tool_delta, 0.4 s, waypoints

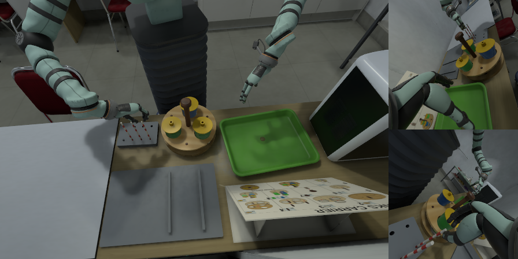R -230 576 409, 13 99 5, 92 -14 36, 17, tips 13 24 104, 20 54 105, 5 55 105. L 192 554 512, 0 100 0, 65 0 76, 81, tips 13 10 103, 17 -88 105, 3 -90 106. Base. Camera 756, -4 85 53, 100 4 0

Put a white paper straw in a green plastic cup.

R500496527501500500501t500500500i500500500m500500500 L500500500t500500500i500499500m500499500 B500500500
